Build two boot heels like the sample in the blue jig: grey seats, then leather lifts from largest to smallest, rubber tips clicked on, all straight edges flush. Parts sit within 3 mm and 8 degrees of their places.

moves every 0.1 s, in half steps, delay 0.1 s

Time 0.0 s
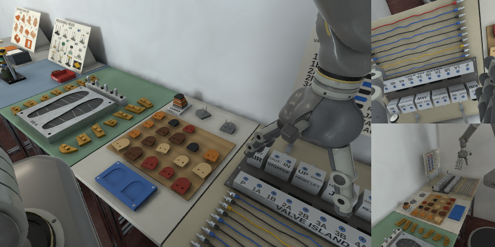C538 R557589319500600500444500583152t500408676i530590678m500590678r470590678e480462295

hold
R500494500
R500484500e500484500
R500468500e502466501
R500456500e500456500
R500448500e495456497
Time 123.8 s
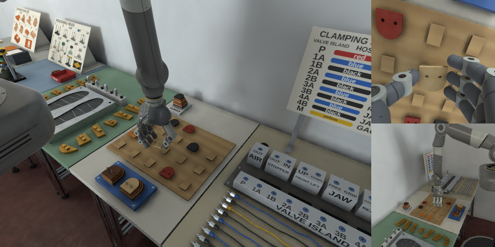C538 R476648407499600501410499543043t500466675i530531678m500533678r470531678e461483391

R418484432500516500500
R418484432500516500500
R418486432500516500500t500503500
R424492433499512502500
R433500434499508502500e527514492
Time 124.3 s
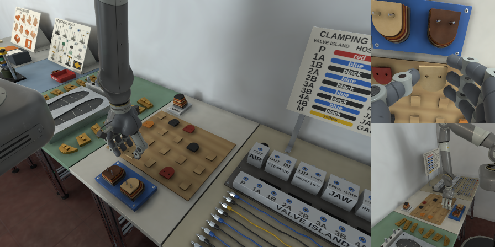C538 R453643389500600502418499557043t500466676i530530678m500532678r470530678e462476386

R448504441e530524494
R464506457e527524496
R477506473e517518499
Re507508500
hold
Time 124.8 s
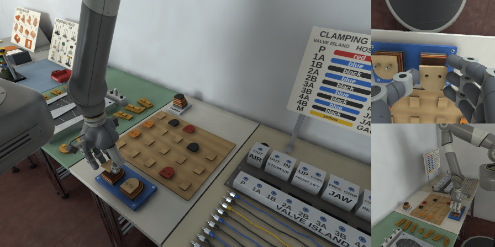C538 R441644375500600501420499560043t500466676i530530678m500532678r470530678e468481385

hold
hold
hold
R499502497502502497500
R499506497504504493500
R498512499
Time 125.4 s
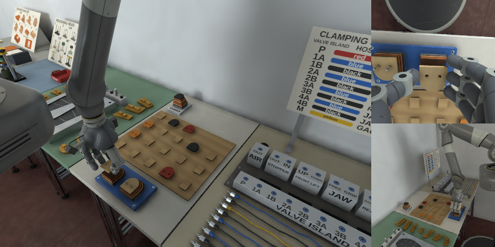C538 R440645375501600502420500560043t500466676i530530678m500532678r470530678e469482385

R499516502504500498500
R500526500
R500530500500500500500
R500520500
hold
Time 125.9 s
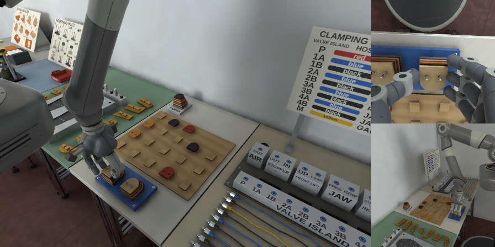C538 R440650374503600504421500561043t500466676i530530678m500532678r470530678e472490387

hold
hold
R500500500r500499500
Rt500501500m500499500
Rt500499500i500501500m500501500r500501500
Rt500498500i500503500m500502500r500503500
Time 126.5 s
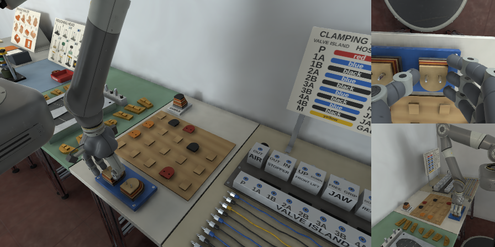C538 R440651374503600504421500561043t500466676i530530678m500533678r470530678e472490388

Rt500496500i500504500m500503500r500505500
Ri500504500m500503500
Rt500497500i500503500m500502500r500503500
Ri500502500r500502500
R500496500
R502480504i500501500e498476489
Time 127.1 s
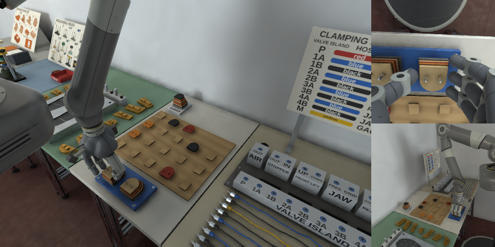C538 R440651374503600504421500561051t500462676i530535678m500536678r470535678e472490388

R510464507
R538462511
R570472513499498502500
R597488514498496503500
R609504512495494504500
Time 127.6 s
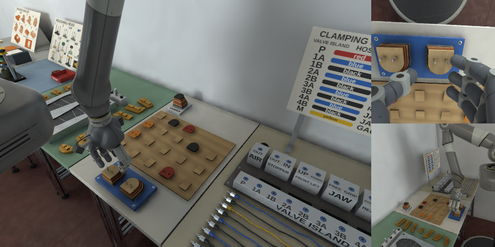C538 R448643377503600504420500561051t500462676i530536678m500536678r470536678e471479381

R610512511
R609514512498496503500
R602522510
R588532508498498499500
R560534506498498499500
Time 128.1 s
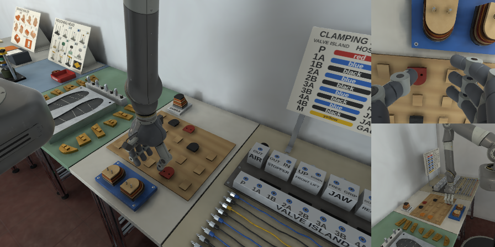C538 R478647380499600501418499557051t500462676i530536678m500536678r470536678e478479374

R537528505
R518516502
hold
hold
R499498502
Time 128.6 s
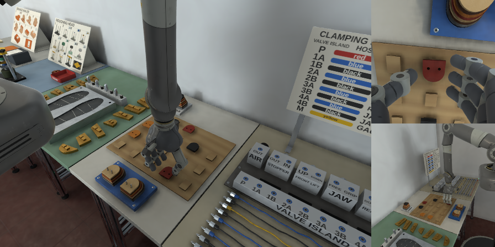C538 R488653381499600500417499556051t500462676i530536678m500536678r470536678e482485375

R502502501
R500514500
R499528502
R499534502500502500500
R500532500
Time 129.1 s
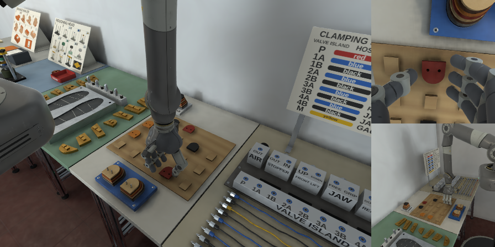C538 R488656381499600500418499557051t500462676i530536678m500536678r470536678e483488376

R498520499
hold
hold
hold
Rt500505500i500496500m500496500r500496500
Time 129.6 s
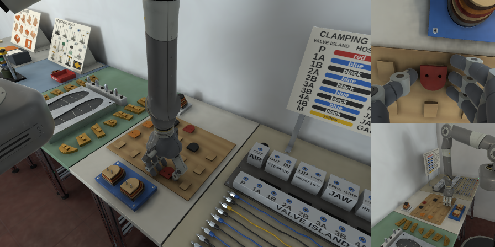C538 R487660381500600500418500557051t500462676i530536678m500536678r470536678e484492377

Rm500495500
Ri500496500r500495500
Rt500505500i500496500m500495500r500496500
Rt500503499i500499500m500499500r500499500
Rt500505499i500499500m500498500r500499500
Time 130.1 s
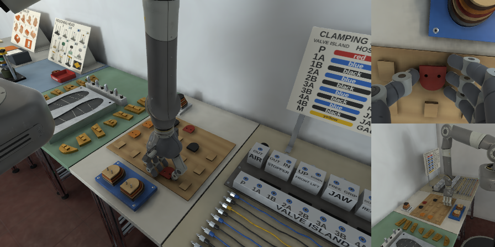C538 R488660381500600500418500557043t500465676i530531678m500531678r470530678e484492377

R500498500
R500484500i500499500r500499500
R498466499m500497499
R487450494m500496499r500499500
R472442484500502500500i500499500r500499500
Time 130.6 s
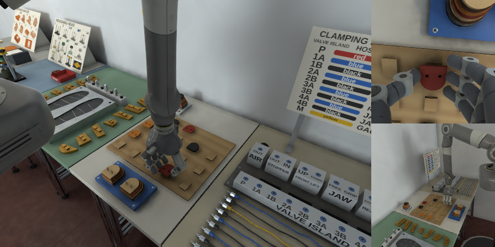C538 R487655381500600500418500557041t500467676i530530678m500532678r470529678e483489376

R449450471
R430462461500504500500e487462484
R423474454498504499500t500503499e494474484
R425480450498504499500e500486486
R435490450e512500486
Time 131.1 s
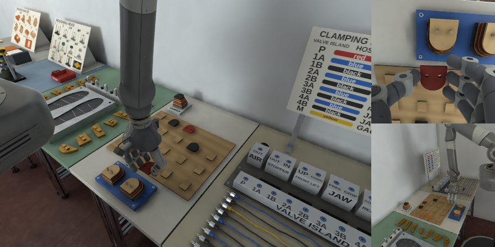C538 R471644371501600500420501560041t500467676i530529678m500532678r470529678e479477371

R447500450e522514485
R461506457
R477506470
R487504484
hold
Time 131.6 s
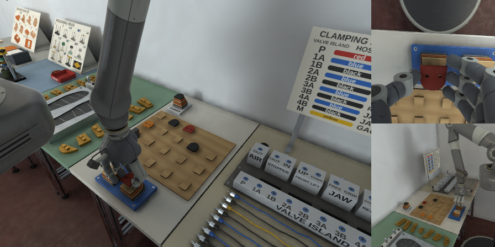C538 R460644360501600500420500560041t500467675i530529678m500532678r470529678e483479368

hold
hold
hold
R501504498503502502500
R503506499507502504500
R503512499
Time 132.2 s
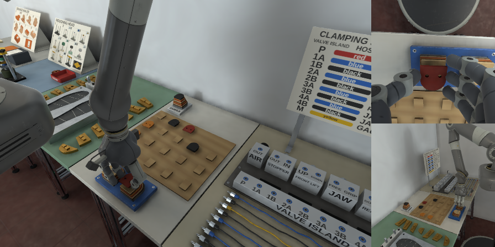C538 R459645360499600502421499561041t500467675i530529678m500532678r470529678e485480366

R501518498
R497522501
R500522500
hold
R500504500
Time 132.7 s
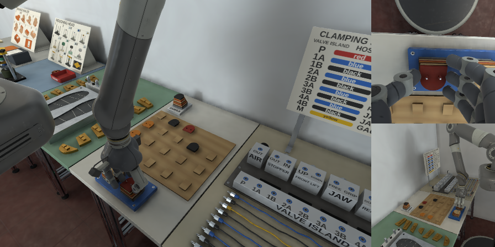C538 R460650360498600503421497561041t500467675i530529678m500532678r470529678e490486365

hold
hold
Rt500502500
Rt500501500m500499500
Rt500499500i500501500m500501500r500501500
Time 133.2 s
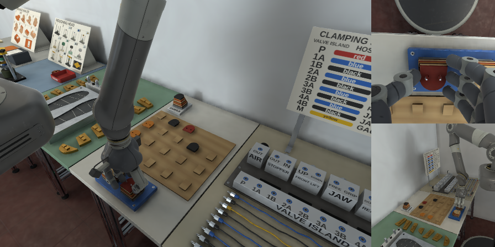C538 R460650360499600503421497561041t500467676i530529678m500532678r470529678e490487365

Rt500498500i500503500m500502500r500503500
Rt500496500i500504500m500504500r500504500
Rt500496500i500504500m500504500r500504500
Ri500504500m500503500r500505500
hold
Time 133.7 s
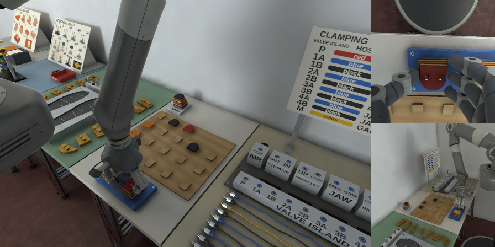C538 R460650360499600503421497561049t500464676i530533678m500536678r470533678e490487365

R500496500i500502500
R502480501t500499500
R506464509
R520464535i500501500
R536476565500498500500
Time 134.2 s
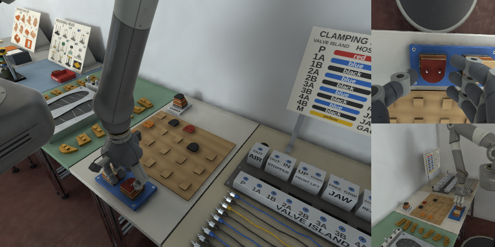C538 R461645362499600503421497561051t500462676i530535678m500536678r470536678e487481364

R549492585498496499500
R555502594
R557504595498498499500
R557504595
R555506594500498500500
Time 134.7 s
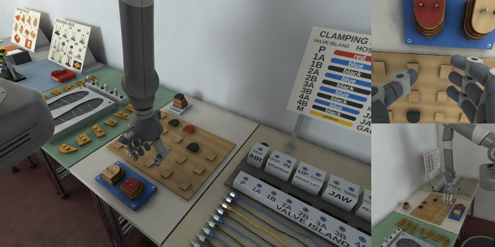C538 R475643386499600502419498559051t500462676i530536678m500536678r470536678e474475376

R555506594500496500500
R557504595498496499500e464526548
R557504595e462530550
R556504597501498498500e474538543
R557506595501496498500
